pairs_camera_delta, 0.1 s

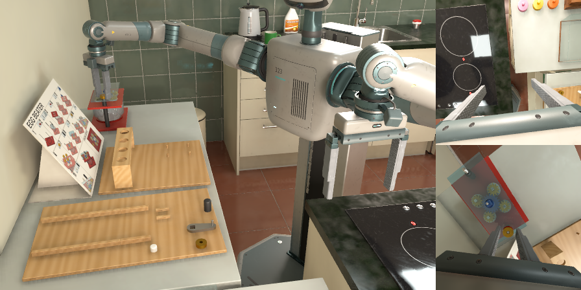R -465 -204 1701, 1 89 46, 83 24 -49, 42. L 294 88 872, 1 89 46, -98 11 -18, 128. Base. Camera 743, -1 -89 -46

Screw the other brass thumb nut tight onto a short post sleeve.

R: position x=+5 y=-17 z=-21 rotation rx=+0.0 ry=-2.6 rz=-1.4 | L: position x=+0 y=+0 z=+0 rotation rx=+0.1 ry=+0.0 rz=+0.0 | base forward=+0 left=+0 turn_left=+0.0
